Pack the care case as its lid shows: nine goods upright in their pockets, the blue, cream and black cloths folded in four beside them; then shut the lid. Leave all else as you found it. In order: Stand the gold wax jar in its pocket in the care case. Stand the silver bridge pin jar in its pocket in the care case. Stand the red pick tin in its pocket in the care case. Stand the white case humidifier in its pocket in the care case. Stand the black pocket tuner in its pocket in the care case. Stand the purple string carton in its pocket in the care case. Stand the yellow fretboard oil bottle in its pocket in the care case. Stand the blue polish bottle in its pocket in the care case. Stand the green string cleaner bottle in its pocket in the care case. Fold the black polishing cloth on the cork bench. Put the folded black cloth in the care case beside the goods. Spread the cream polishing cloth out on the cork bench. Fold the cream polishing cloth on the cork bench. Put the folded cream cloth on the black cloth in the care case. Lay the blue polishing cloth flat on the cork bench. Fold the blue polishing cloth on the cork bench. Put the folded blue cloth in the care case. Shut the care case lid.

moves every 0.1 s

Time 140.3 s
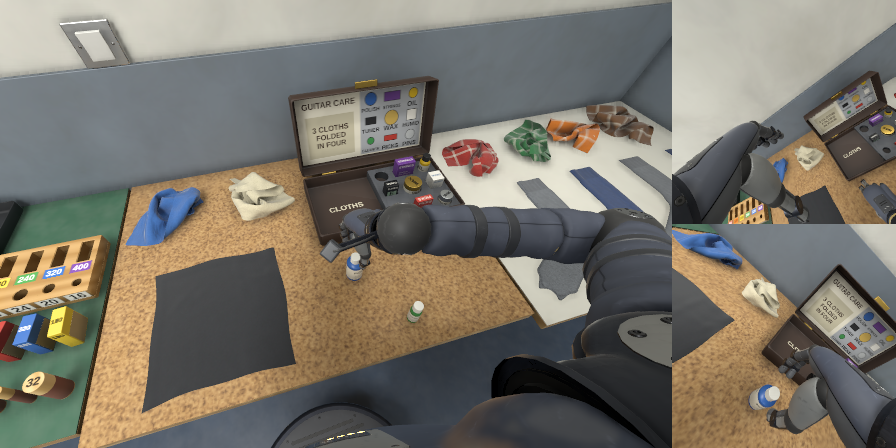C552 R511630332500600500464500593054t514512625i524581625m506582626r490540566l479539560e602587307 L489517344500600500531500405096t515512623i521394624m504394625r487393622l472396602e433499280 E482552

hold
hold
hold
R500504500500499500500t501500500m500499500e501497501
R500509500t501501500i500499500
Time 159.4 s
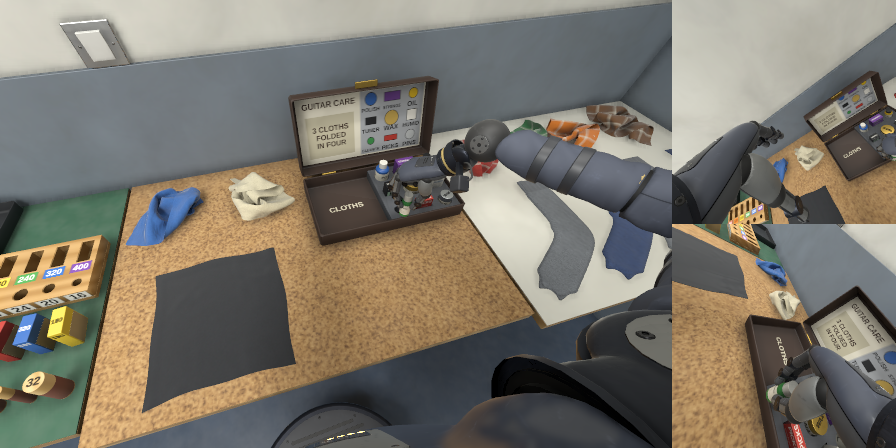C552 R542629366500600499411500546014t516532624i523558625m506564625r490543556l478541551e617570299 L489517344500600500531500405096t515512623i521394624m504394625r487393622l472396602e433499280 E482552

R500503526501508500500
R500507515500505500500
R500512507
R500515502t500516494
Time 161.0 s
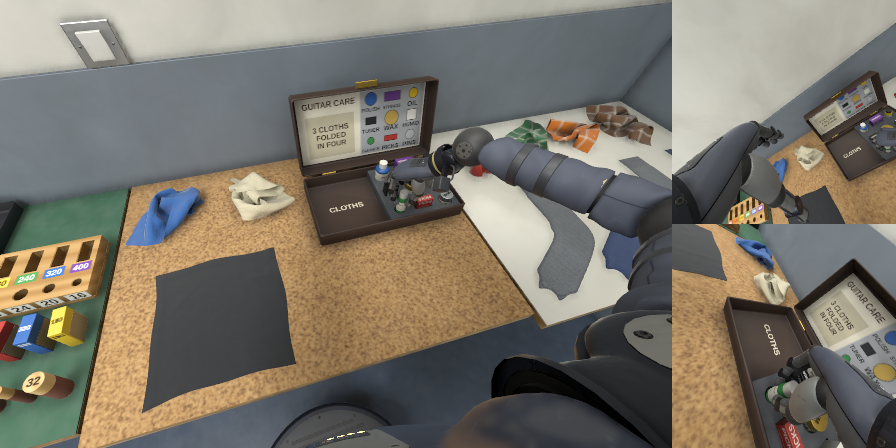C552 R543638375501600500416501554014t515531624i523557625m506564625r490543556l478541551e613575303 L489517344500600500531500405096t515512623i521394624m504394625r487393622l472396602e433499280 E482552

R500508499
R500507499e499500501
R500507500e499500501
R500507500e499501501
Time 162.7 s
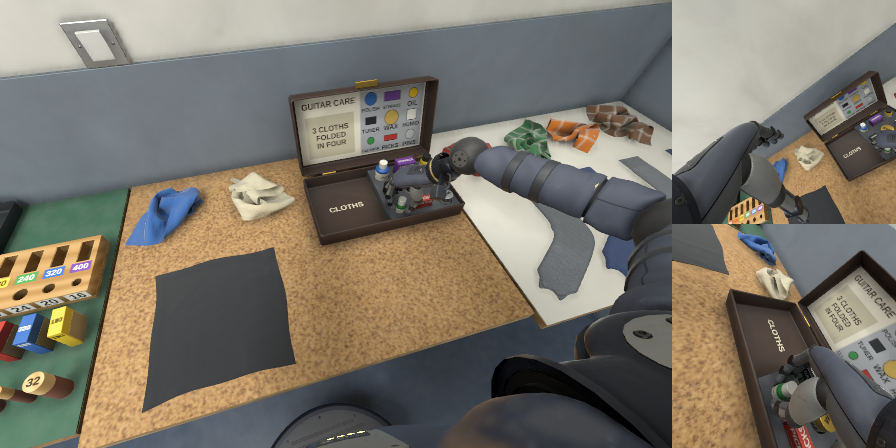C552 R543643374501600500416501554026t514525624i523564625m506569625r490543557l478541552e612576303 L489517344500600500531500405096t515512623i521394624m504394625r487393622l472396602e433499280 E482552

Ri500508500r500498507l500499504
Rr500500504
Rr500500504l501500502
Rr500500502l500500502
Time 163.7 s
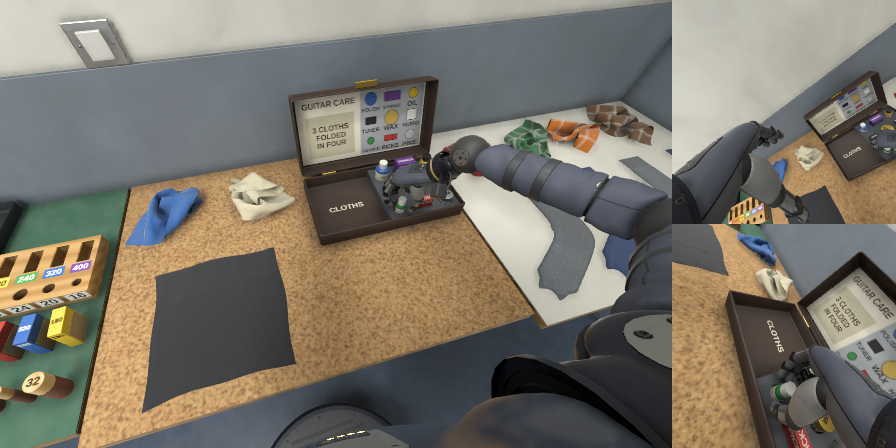C552 R543641375501600500416501554035t514522624i523572625m506572625r490540566l478540559e612576303 L489517344500600500531500405096t515512623i521394624m504394625r487393622l472396602e433499280 E482552

R500480499
R500475499i500501500
R500472499
R499472496t500497500i500503500m500503500
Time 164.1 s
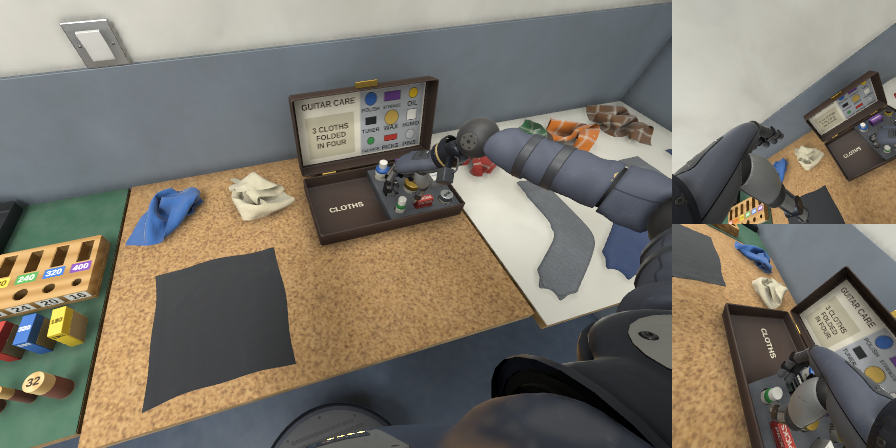C552 R543630374501600500416501554036t515521624i523573625m506572625r490540566l479539560e614572303 L489517344500600500531500405096t515512623i521394624m504394625r487393622l472396602e433499280 E482552

R497473488499504501500
R496473480500509501500t500495500i500504500m500505500
R495474473500512500500i500504500
R494475471500512500500t500496500i500504500m500504500
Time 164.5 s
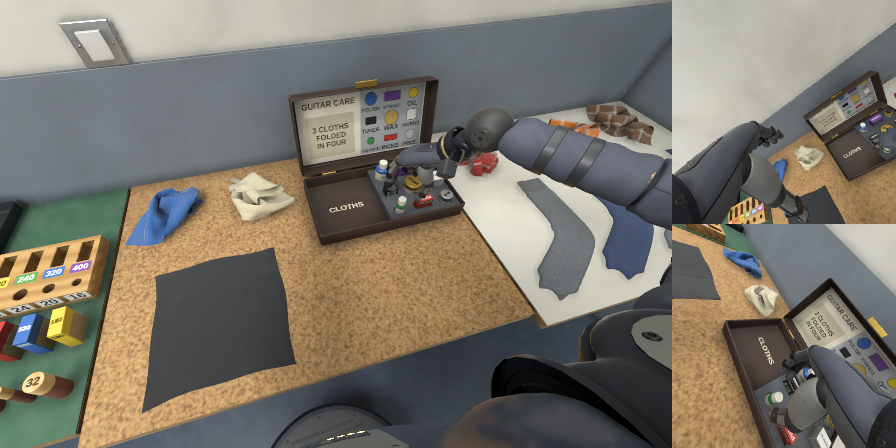C552 R541621367500600500422500563045t515517624i523577625m506577625r490540566l479539560e619567298 L489517344500600500531500405096t515512623i521394624m504394625r487393622l472396602e433499280 E482552

R495480475500510501500
R497486482500507501500
R498493491499504500500
hold
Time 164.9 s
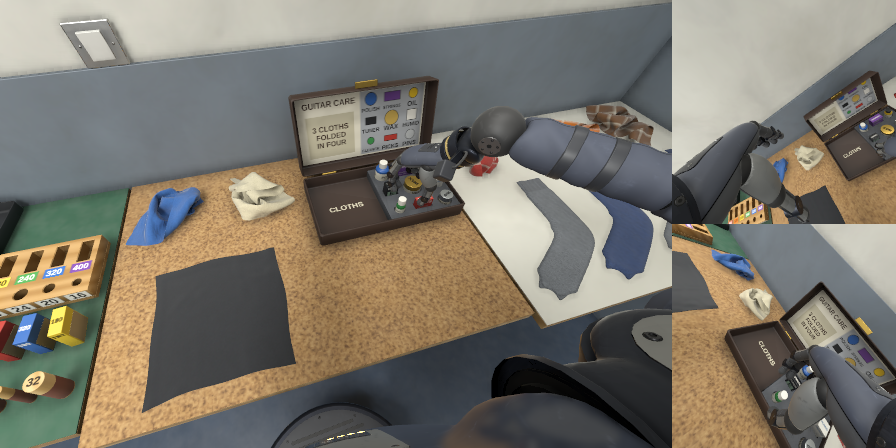C552 R540614359500600500430500571049t515515624i524579625m506579625r490540566l479539560e622563295 L489517344500600500531500405096t515512623i521394624m504394625r487393622l472396602e433499280 E482552

hold
hold
hold
B500500496
B500500490
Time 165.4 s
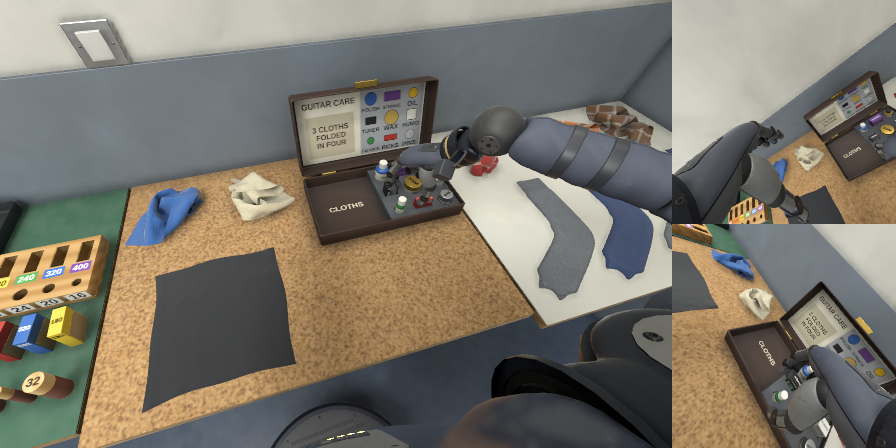C552 R540614359500600500430500571049t515515624i524579625m506579625r490540566l479539560e622563295 L489517344500600500531500405096t515512623i521394624m504394625r487393622l472396602e433499280 E482552

B499500482
B499500476
R502500499 B499500469
B499500462
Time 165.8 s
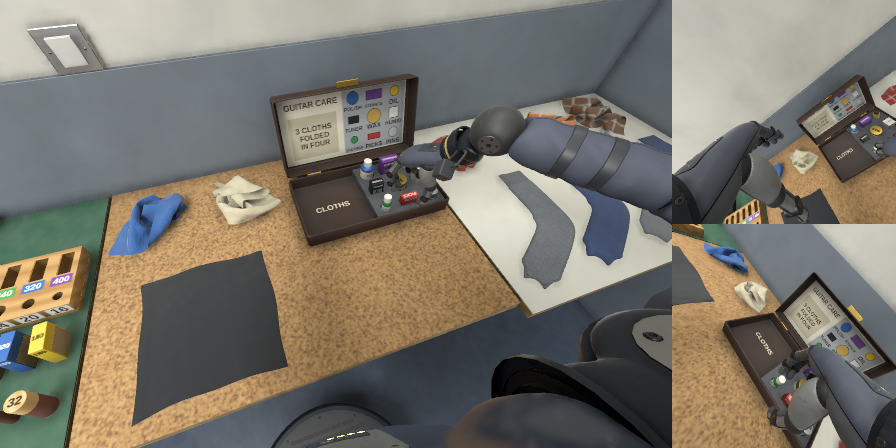C552 R540614359500600500430500571049t515515624i524579625m506579625r490540566l479539560e622563295 L489517344500600500531500405096t515512623i521394624m504394625r487393622l472396602e433499280 E482552

L501500500 B498500455
B498500449
R501500499 B498500444
B498500439
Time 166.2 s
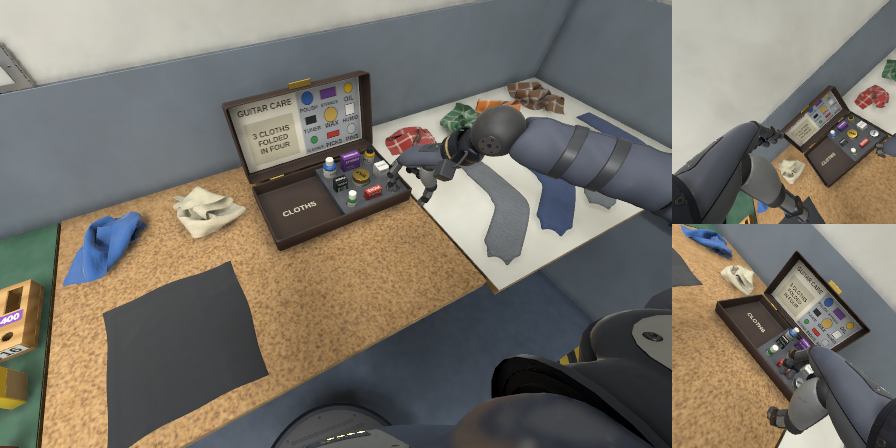C552 R540614359500600500429500571049t515515624i524579625m506579625r490540566l479539560e622563294 L489517344500600500531500405096t515512623i521394624m504394625r487393622l472396602e433499280 E482552

B498500434
B498500429
L501500499 B497500425
R501500500 B497500422
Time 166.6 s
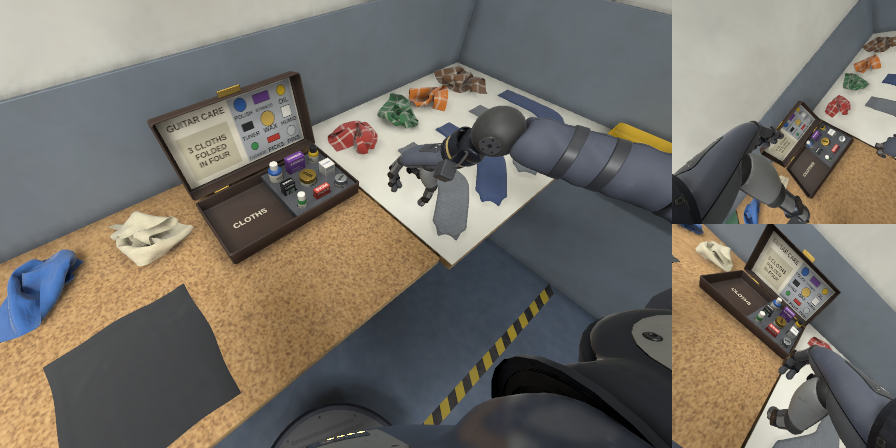C553 R540614359500600500429500571049t515515624i524579625m506579625r490540566l479539560e622563294 L489517344500600500531500405096t515512623i521394624m504394625r487393622l472396602e434499280 E482552

L501499499 B497500419
R501499499500501500500 B497500416
B497500415
B497500414
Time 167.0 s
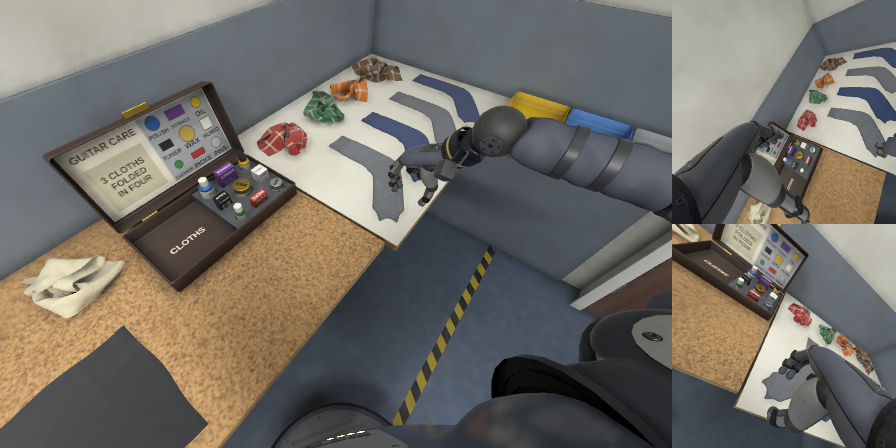C552 R541614359499600500430500571049t515515624i524579625m506579625r490540566l479539560e622563294 L490517344500600500531500405096t515512623i521394624m504394625r487393622l472396602e434499280 E482552

B497500413
B497500413
B497500414
B497500415
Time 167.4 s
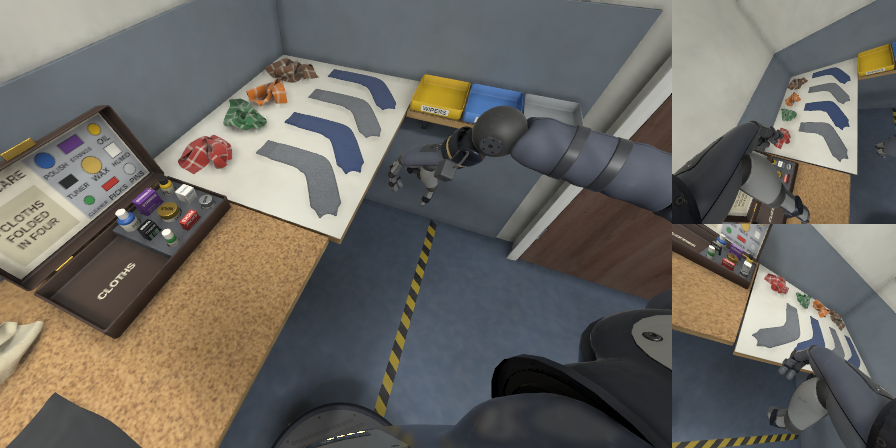C552 R541614359499600500430500571049t515515624i524579625m506579625r490540566l479539560e625563290 L490517344500600500531500405096t515512623i521394624m504394625r487393622l472396602e436499282 E482552

B497500417
B497500420
B497500423
B497500427
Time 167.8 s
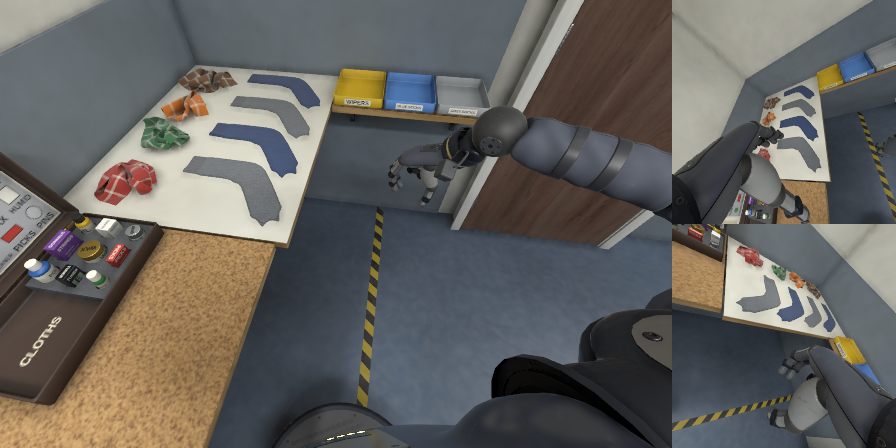C552 R540614359499600500430500571049t515515624i524579625m506579625r490540566l479539560e622563294 L489517344500600500531500405096t515512623i521394624m504394625r487393622l472396602e434499280 E482552

B497500431
R499500500 B498500436
B498500441
B498500447
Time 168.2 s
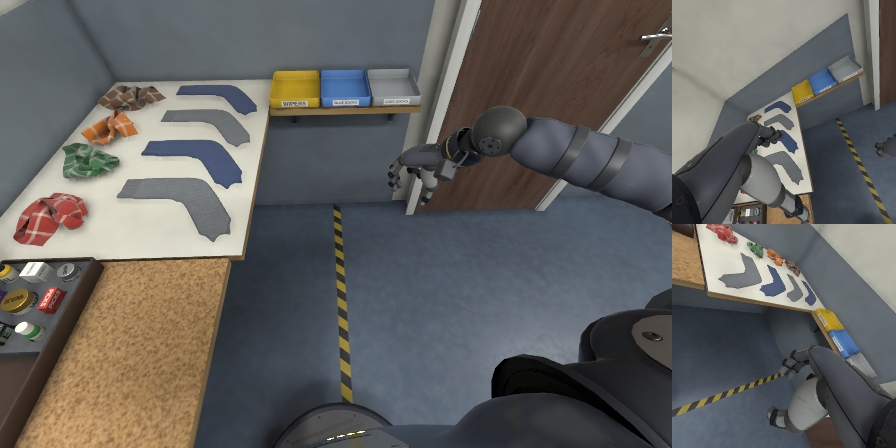C552 R540614359499600500430500571049t515515624i524579625m506579625r490540566l479539560e622563294 L489517344500600500531500405096t515512623i521394624m504394625r487393622l472396602e433499280 E482552

B498500452
R499499499 B499500459
L499500499 B499500465
R498500500 L498500500 B499500472
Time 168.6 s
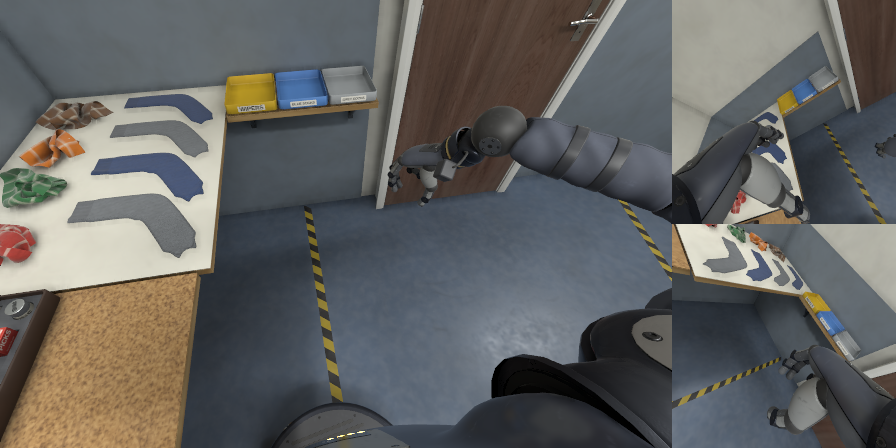C552 R540614359499600500430500571049t515515624i524579625m506579625r490540566l479539560e622563294 L489517344500600500531500405096t515512623i521394624m504394625r487393622l472396602e433499280 E482552

B499500479
R499500500500499500500 B499500487
R499499500 L498500499 B499500493
B494500498
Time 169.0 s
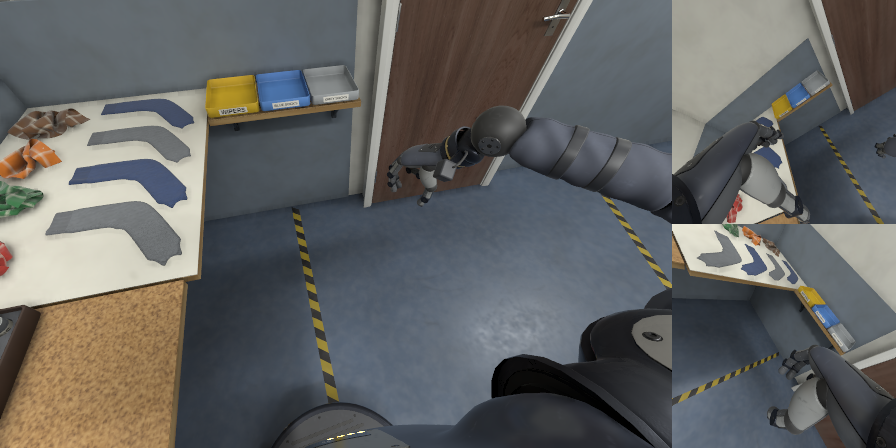C552 R540614359499600500429500571049t515515624i524579625m506579625r490540566l479539560e622563295 L489517344500600500531500405096t515512623i521394624m504394625r487393622l472396602e433499280 E482552

R499500500 B483500500
B467500500
B454500499
B445500498
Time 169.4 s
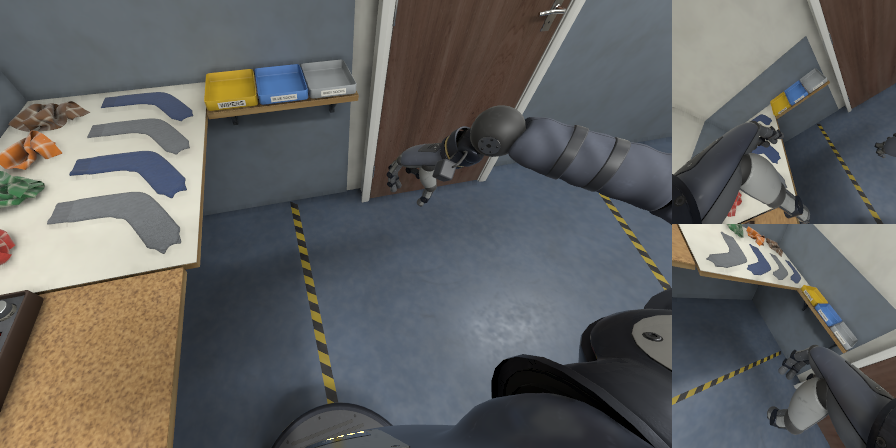C553 R540615358500600499429500571050t515515624i524579625m506579625r490540566l479539560e623563293 L489517344500600499531499405096t515512623i521394624m504394625r487393622l472396602e434499278 E482552

B442500498
B444500498
B451500499
B463500499
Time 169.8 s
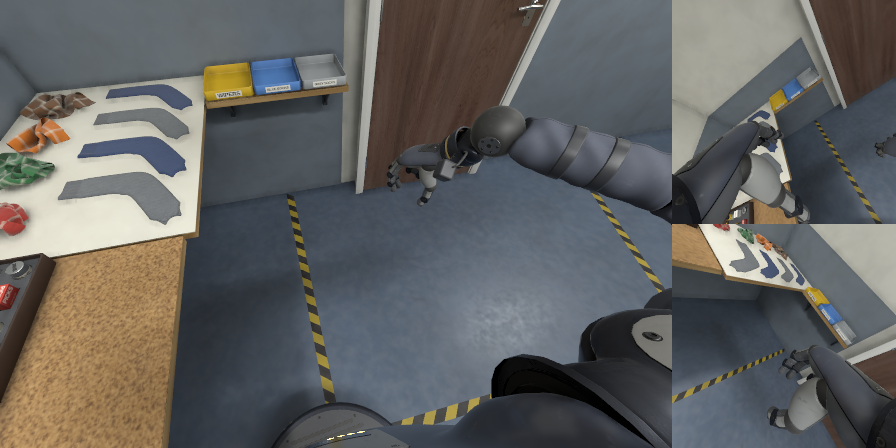C552 R540614359499600500429499571050t515515624i524579625m506579625r490540566l479539560e622563296 L489516344500600500531500405096t515512623i521394624m504394625r487393622l472396602e433499281 E482552

B478500500
hold
B500500506
B501500514
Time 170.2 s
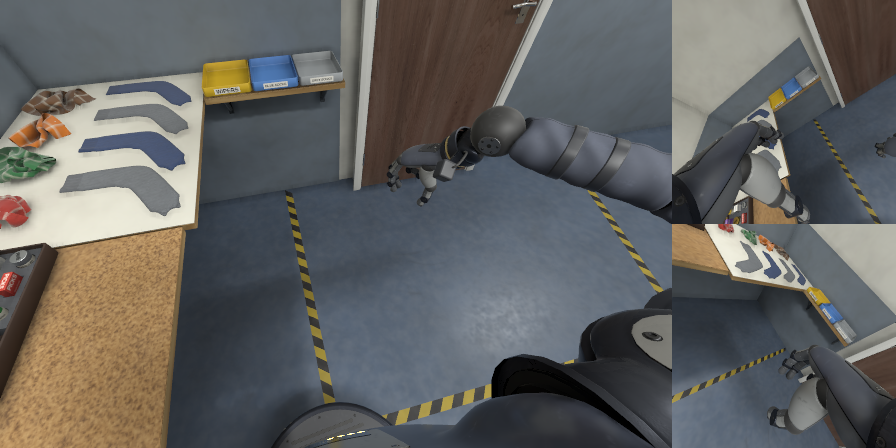C552 R540614359499600500429499571050t515515624i524579625m506579625r490540566l479539560e622563295 L489517344500600500531500405096t515512623i521394624m504394625r487393622l472396602e433499280 E482552

B501500523
R499498498 B501500529
L499498496 B501500536
R498499500 B500500542
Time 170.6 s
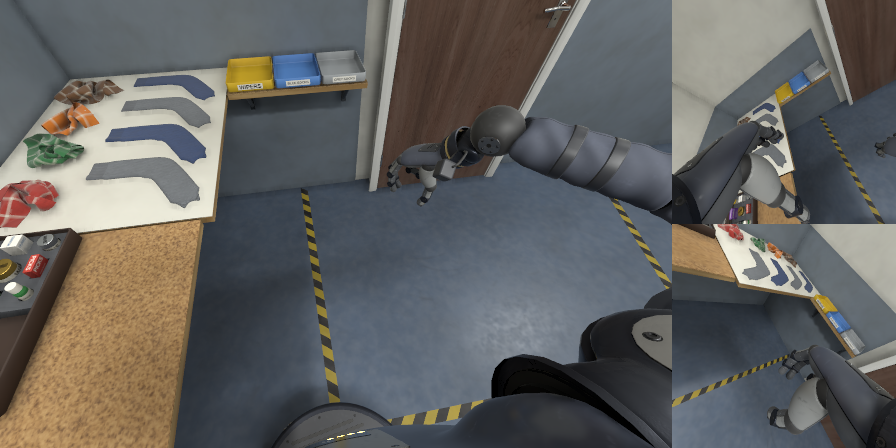C552 R540614359499600500429500571050t515515624i524579625m506579625r490540566l479539560e622563295 L489517344500600500531500405096t515512623i521394624m504394625r487393622l472396602e433499280 E482552

B501500549
B501500555
R499500500 L498500500 B502500560
B502500565
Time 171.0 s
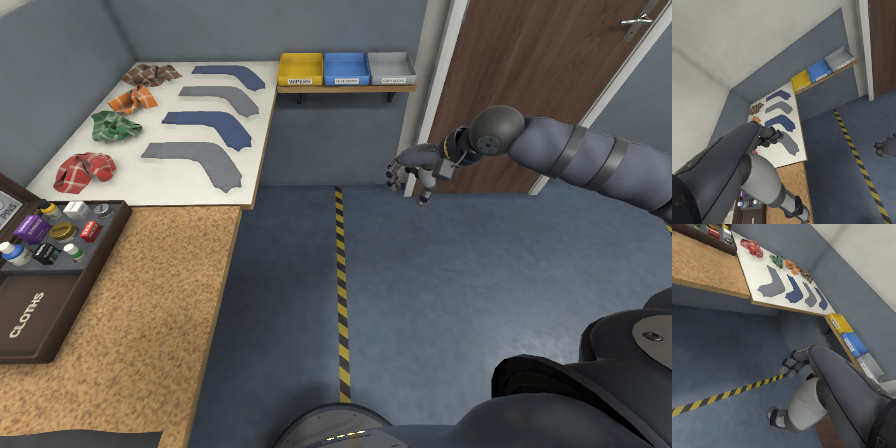C553 R539614359499600500429500571050t515515624i524579625m506579625r490540566l479539560e621563295 L489517344500600500531500405096t515512623i521394624m504394625r487393622l472396602e433499280 E482552

B502500570
B502500574
B502500578
B502500581
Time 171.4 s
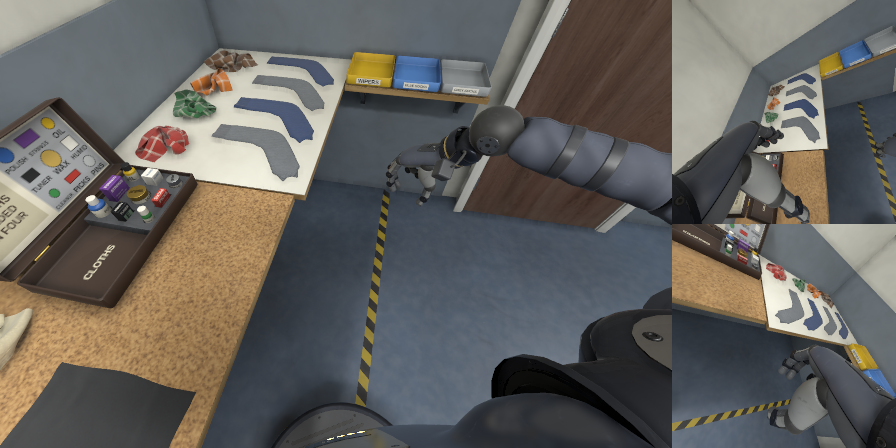C552 R539614359499600500429500571050t515515624i524579625m506579625r490540566l479539560e622563295 L489517344500600500531500405096t515512623i521394624m504394625r487393622l472396602e433499280 E482552

L499500499 B502500583
R499499499 B502500585
B502500586
B502500586
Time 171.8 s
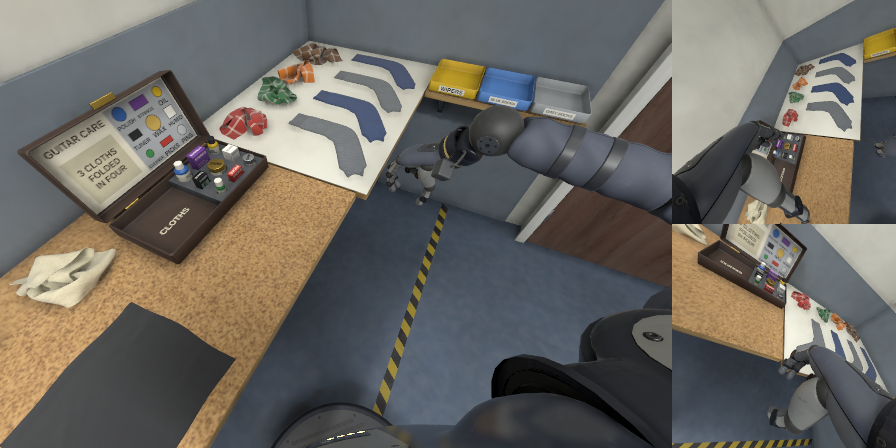C552 R539614359499600499429500571050t515515624i524579625m506579625r490540566l479539560e622563295 L489517344500600500531500405096t515512623i521394624m504394625r487393622l472396602e433499280 E482552

B502500586
B502500585
B502500583
B503500581
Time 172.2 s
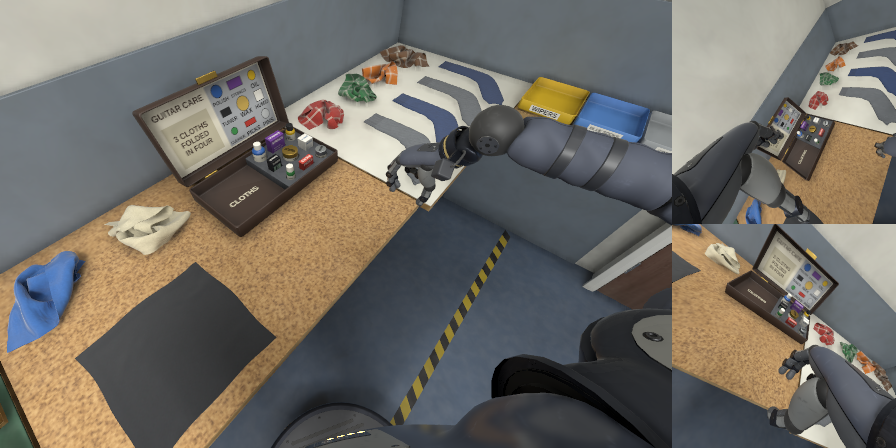C552 R539614359499600499429500571050t515515624i524579625m506579625r490540566l479539560e622563295 L489517344500600500531500405096t515512623i521394624m504394625r487393622l472396602e433499280 E482552

B503500578
B502500575
B501500570
B502500565
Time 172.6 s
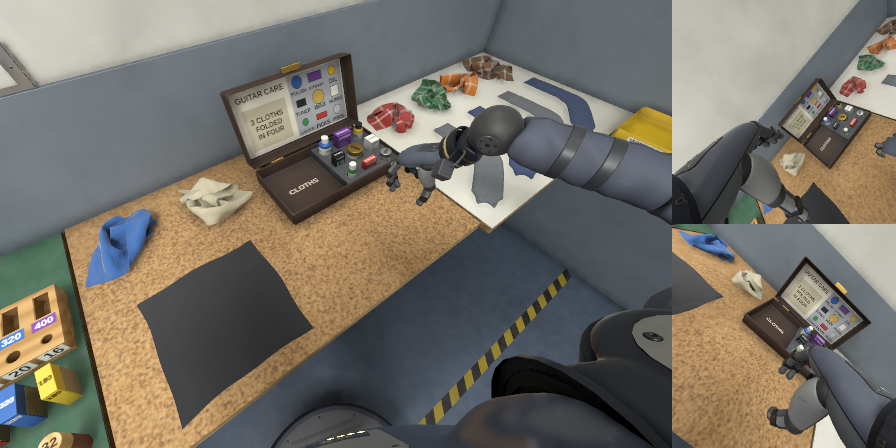C553 R539614359499600499429500571050t515515624i524579625m506579625r490540566l479539560e622563295 L489517344500600500531500405096t515512623i521394624m504394625r487393622l472396602e433499280 E482552

B502500559
B501500554
L501500500 B501500548
B501500541
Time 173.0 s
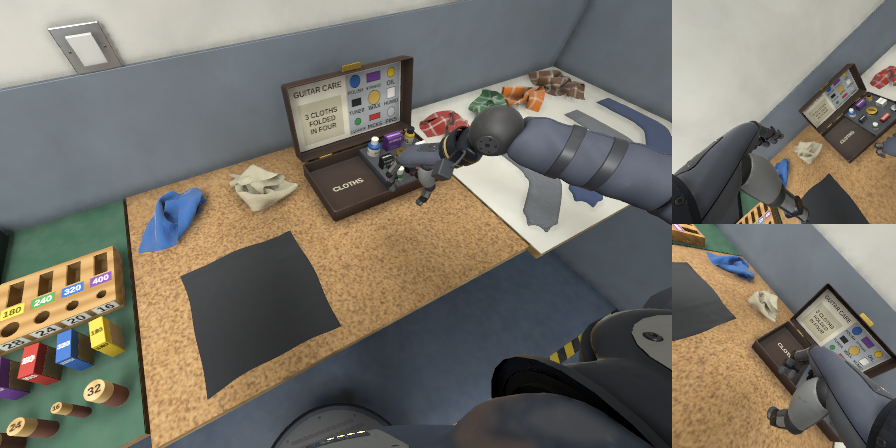C553 R539614359499600500429500571050t515515624i524579625m506579625r490540566l479539560e622563295 L489517344500600500531500405096t515512623i521394624m504394625r487393622l472396602e433499280 E482552

R501500499 B501500534
L501500500 B501500527
B501500520
R501500500 B501500512
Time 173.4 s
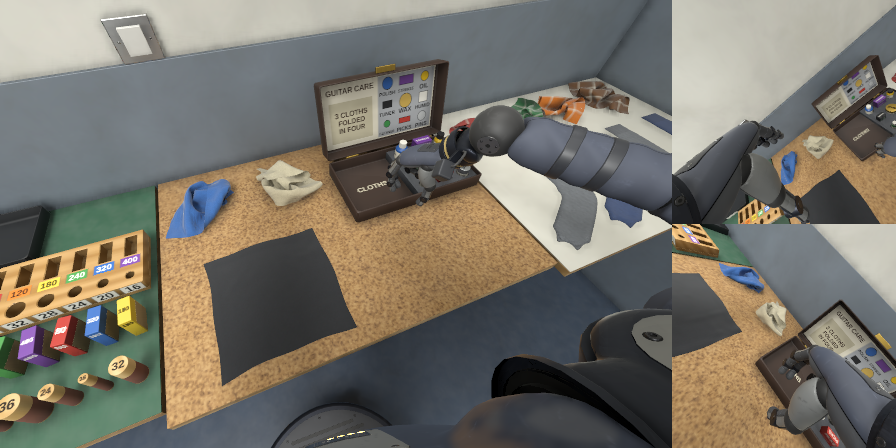C552 R540614359499600500429500571050t515515624i524579625m506579625r490540566l479539560e622563295 L489517344500600500531500405096t515512623i521394624m504394625r487393622l472396602e433499280 E482552

R502500500 L501500500 B500500505
hold
hold
hold
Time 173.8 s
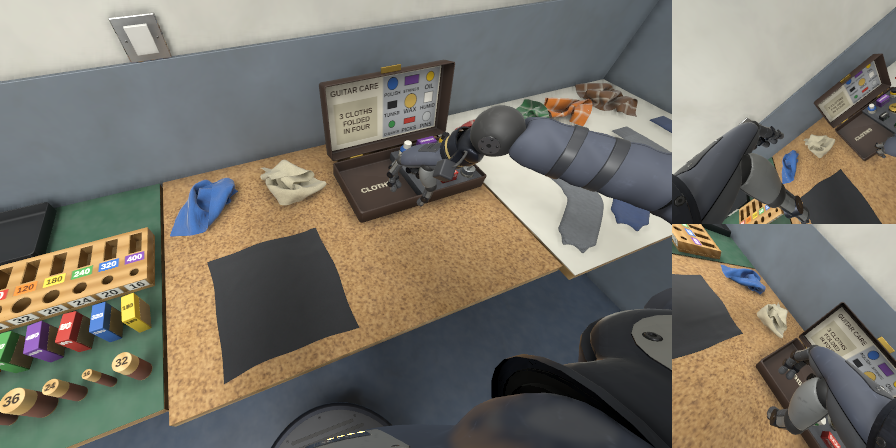C552 R540614359499600500429500571050t515515624i524579625m506579625r490540566l479539560e622563295 L489517344500600500531500405096t515512623i521394624m504394625r487393622l472396602e433499280 E482552

hold
hold
E506502
E523507
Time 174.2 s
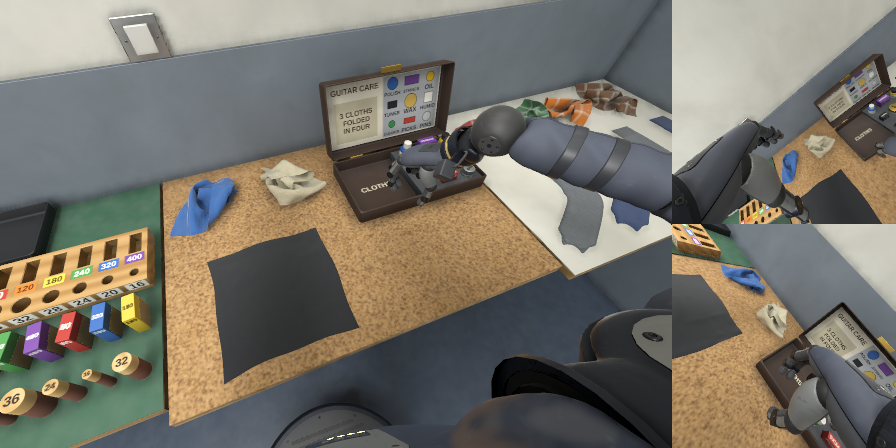C553 R540614359499600500430500571050t515515624i524579625m506579625r490540566l479539560e622563294 L489517344500600500530500405096t515512623i521394624m504394625r487393622l472396602e433499280 E482552

E539512
E542512
hold
hold
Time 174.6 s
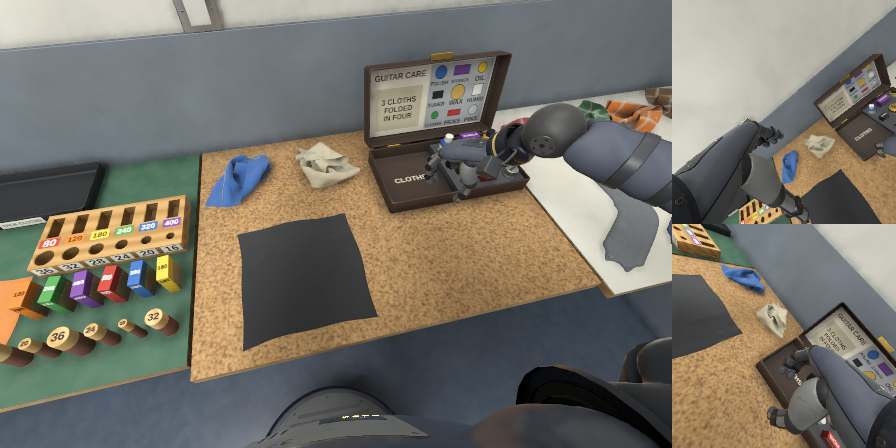C555 R559613352499600500441500581050t515515624i524579625m506579625r490540566l479539560e631562276 L507516345500600500516500401096t515512623i521394624m504394625r487393622l472396602e442498290 E491555

hold
hold
hold
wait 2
R500498500 L500498500
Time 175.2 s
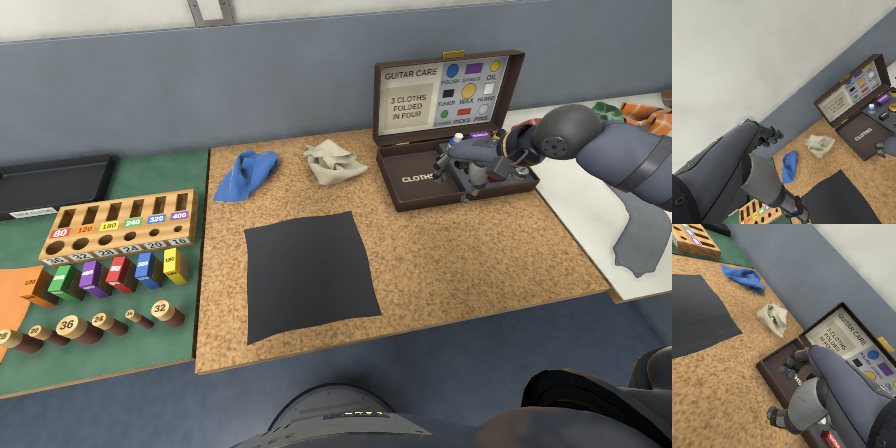C555 R562613351499600500443500582050t515515624i524579625m506579625r490540566l479539560e631562274 L509516345500600500514500401096t515512623i521394624m504394625r487393622l472396602e443498291 E492555

R500493500e500493500 L500493500e500493500
R500484500e500484500 L500485499e499484500
R500477500e500478500 L499477499e500478500
R499473499e500477500 L499473499e502477499
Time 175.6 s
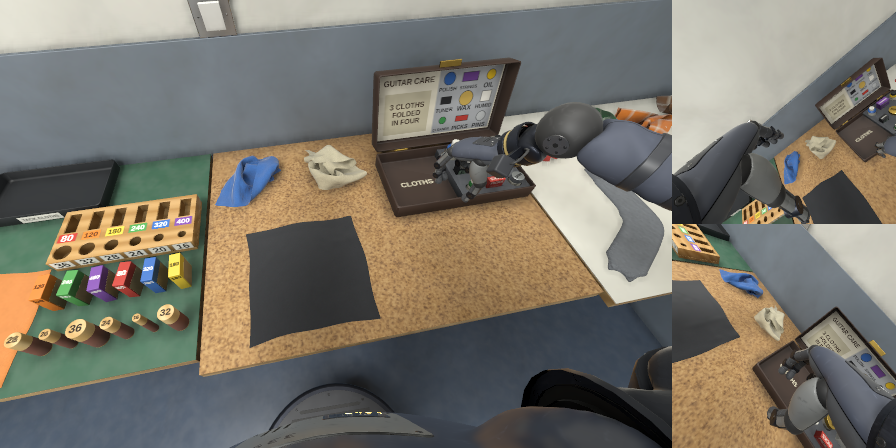C555 R562612351499600500443500582050t515515624i524579625m506579625r490540566l479539560e631563274 L509515345500600500514500401096t515512623i521394624m504394625r487393622l472396602e443499291 E492555

R499475499e500478500 L500474500e502477499
R500476500e500478500 L500476500e501477499
R501481500e500479500 L500480500e499479500
R500487500e500481500 L500487500e497483502
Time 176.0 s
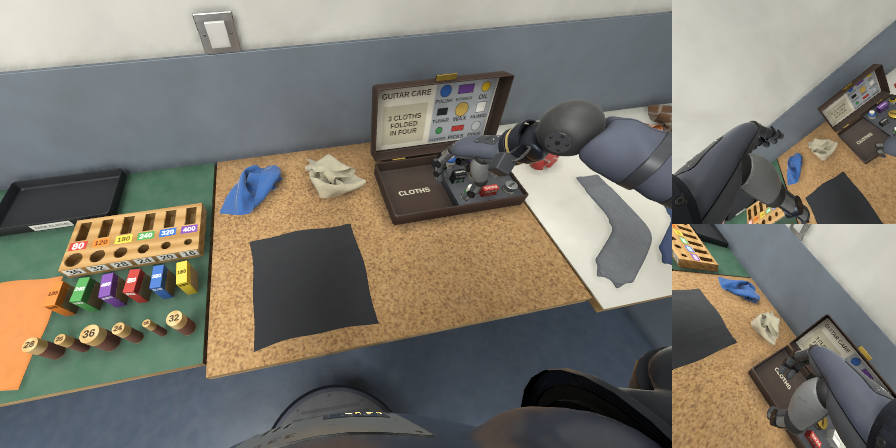C555 R562612351499600500443500582050t515515624i524579625m506579625r490540566l479539560e631563274 L509514345500600500514500401096t515512623i521394624m504394625r487393622l472396602e443499291 E492555

hold
hold
hold
hold
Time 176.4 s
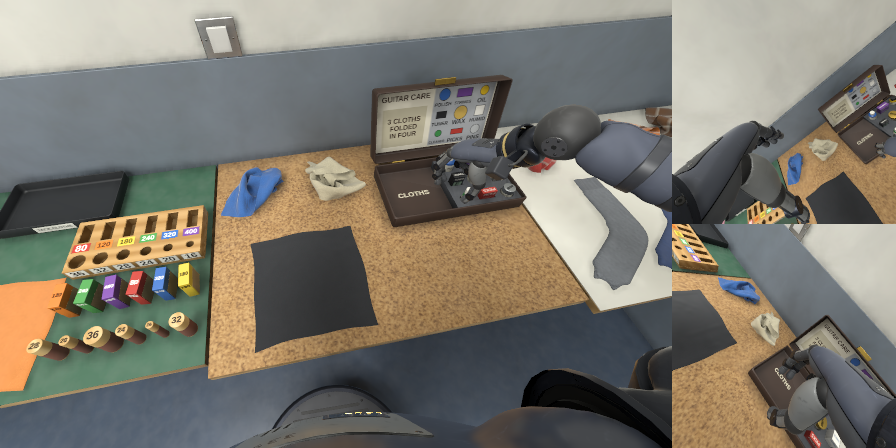C555 R562613351499600500443500582050t515515624i524579625m506579625r490540566l479539560e631562273 L509516345500600500514500401096t515512623i521394624m504394625r487393622l472396602e443498291 E492555

hold
Ri500501501
Rt500495501i499506502m500492497
Rt500486502i496515502m499475483
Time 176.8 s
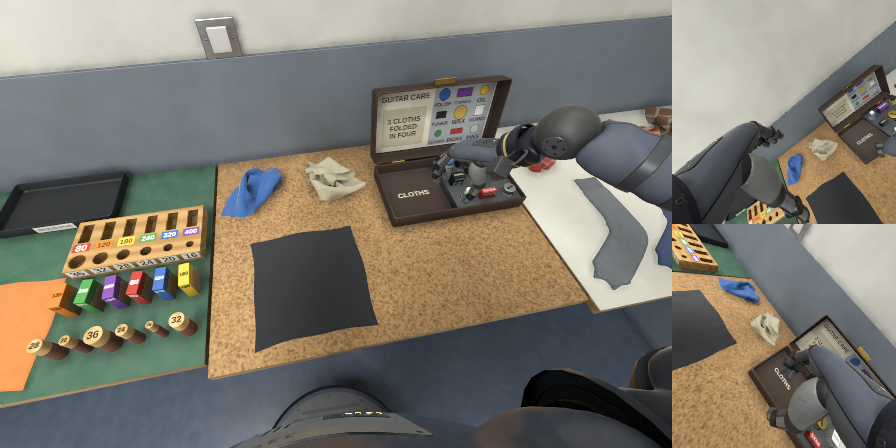C555 R562613351499600500443500582052t515512625i523584627m506574623r490540566l479539560e631562274 L509516345500600500514500401096t515512623i521394624m504394625r487393622l472396602e443498292 E492555

Rt500480501i495518500m500466463
Rt500479498i494518497m500476457
Ri495511496m501491472
Ri497506498m501497489
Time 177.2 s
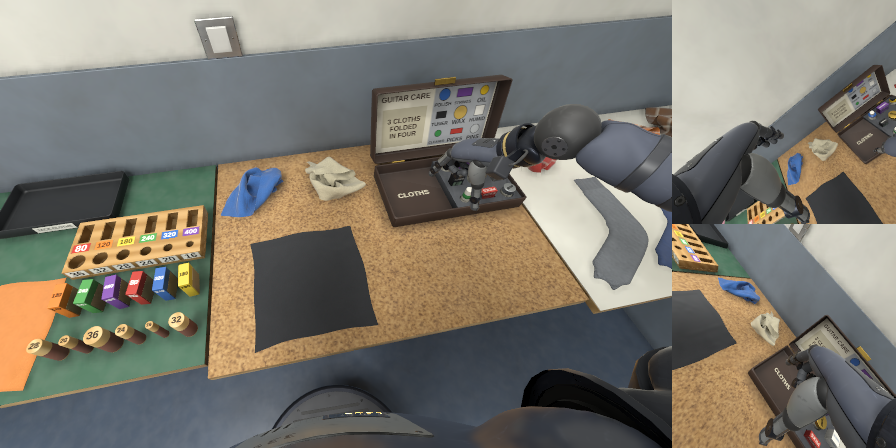C555 R562613351499600500443500582070t515489623i516604624m506544579r490540566l479539560e631562274 L509516345500600500514500401096t515512623i521394624m504394625r487393622l472396602e443498291 E492555

Rm501499494
hold
hold
Li499500500m500513500r500505501
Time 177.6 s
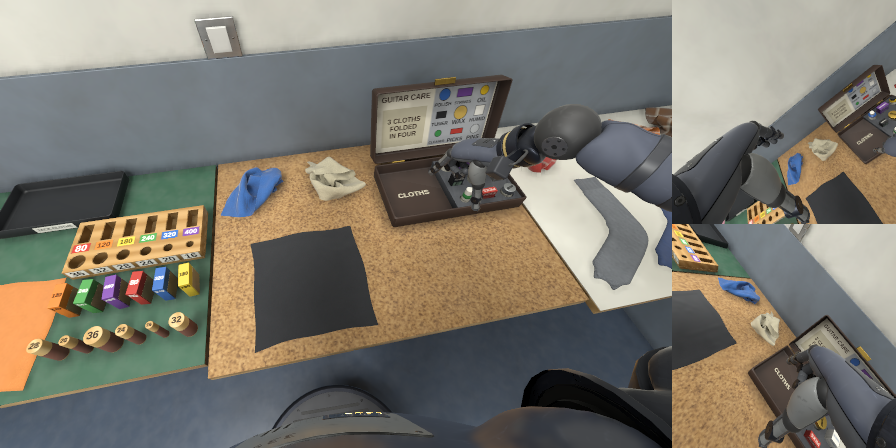C555 R562613351499600500443500582072t515488623i515605624m507543574r490540566l479539560e631562274 L509516345500600500514500401096t515512623i521394624m504394625r487393622l472396602e443498291 E492555

Li496500500m500539491r500528499l501515506
Li495500500m501556468r501560478l505546502
Li495500500m502546454r502558452l507563477
Lm502522460r504533448l506547454
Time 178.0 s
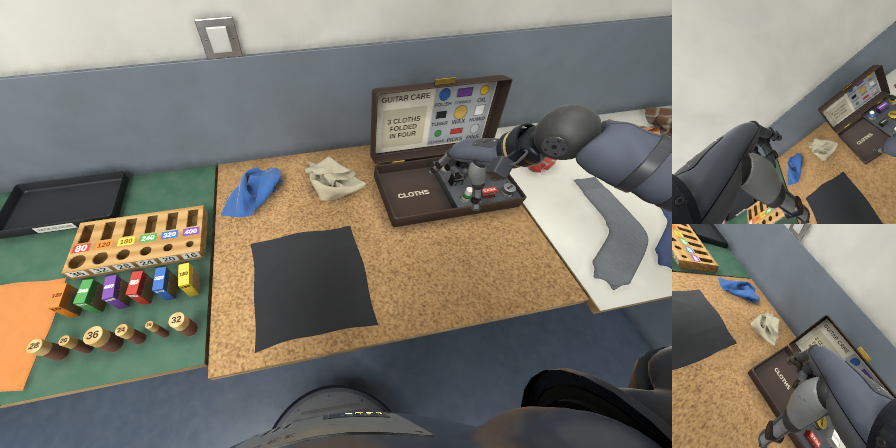C555 R562613351499600500443500582072t515488623i515605624m507543574r490540566l479539560e631562274 L509516345500600500514500401073t515512623i516395624m505454587r490458587l477455593e443498292 E492555

Lr502507467l504518458
Li500499500r500500488l500500480
Lr500500498l501500496
Lr500500499l501500498
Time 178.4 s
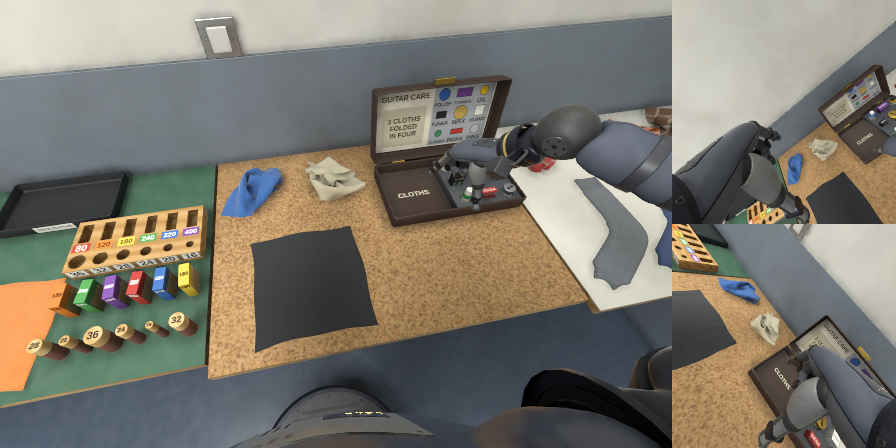C555 R562613351499600500443500582072t515488623i515605624m507543574r490540566l479539560e631562274 L509516345500600500514500401072t515512623i515395624m506456575r490460567l479462562e443498291 E492555

L501501500499500498500
L504505500498500495500
L507509501497501492500l500500499e493505504
L510512501495501488500e490507505
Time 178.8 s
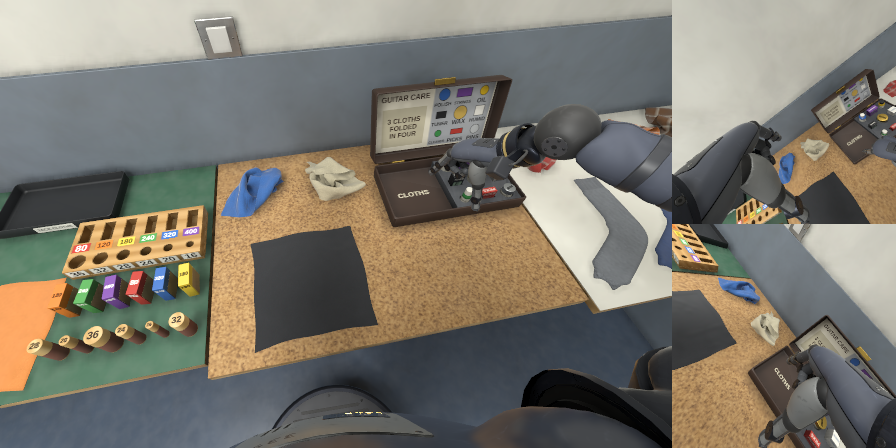C555 R561613351499600500443500582072t515488623i515605624m507543574r490540566l479539560e631562274 L512519345508600496513495401072t515512623i515395624m506456575r490460566l479461560e441500293 E492555

R500500500 L514515500493500483500e487511507
L517517498491500478500l500499499e484515509
L520517496488499475500e482518510
L521516493485497472500e480522511
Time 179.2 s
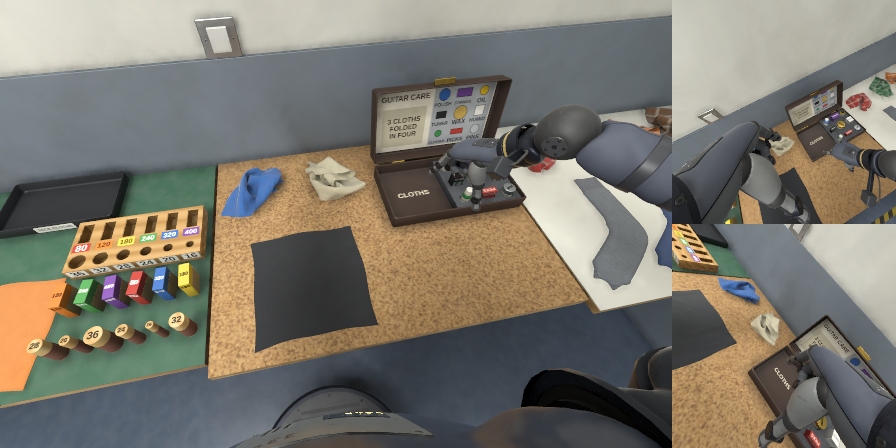C555 R562613351499600500443500582072t515488623i515605624m507543574r490540566l479539560e631562274 L519525344535592485510480403072t515512623i515395624m506456575r490460566l479461560e435505296 E492555

L522514491481495468500e477525511
L521510489477493465500e475528510
L518504489472491463500e473531509
L514499489467489462500e472535508
